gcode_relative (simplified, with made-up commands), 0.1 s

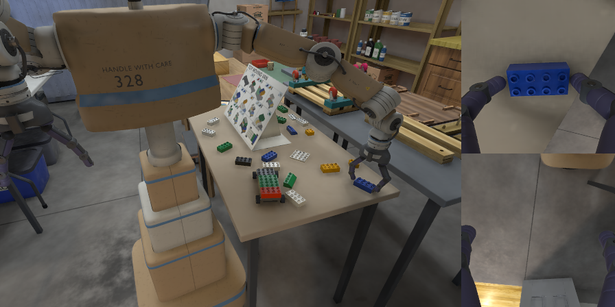R 318 -259 307, 0 0 -100, 0 100 0, 126, tips 0 -74 146, 0 74 147. L 389 605 23, 0 0 -100, 96 27 0, 68, tips 0 43 146, 0 -42 147. Base. Camera 851 -81 604, -78 32 -54, 40 92 -3

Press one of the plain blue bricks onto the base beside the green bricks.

T2 G91 G1 X-0.4 Y0.7 Z-1.1 A0.0 B0.0 C0.0 S60.6
T2 M100 (thumb) 0.0 -3.3 0.0
T2 M100 (index) 0.0 2.9 0.0
